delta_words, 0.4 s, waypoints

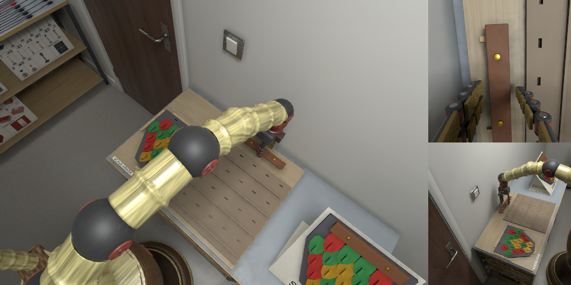R 234 980 480, 0 100 -1, -65 0 -76, 53. Base. Camera 1042, 2 89 46, 100 -2 0

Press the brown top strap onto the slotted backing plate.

R right 1 down 13 near 1 tipaway 0 close 27 B500500500
